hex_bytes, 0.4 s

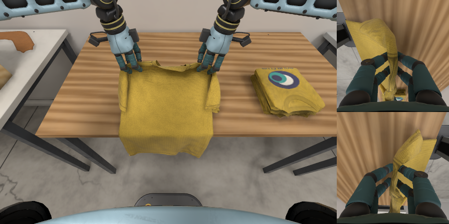R 123 333 406, -18 98 3, 0 3 -100, 0, tips 18 -3 132, 19 11 132, -19 6 132, -19 -7 132. L -115 333 406, 17 98 3, 0 -3 100, 0, tips 19 8 131, 19 -8 133, -19 -7 132, -19 8 132. Base. Head 0 56. Camera 501, 0 83 56, 100 0 0

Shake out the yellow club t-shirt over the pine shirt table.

84A65A9AD7FD82F7F5FFF8008008008008008008008008008008008008499A39AC801839802FFF800800800800800800800800800800800800800800800800800
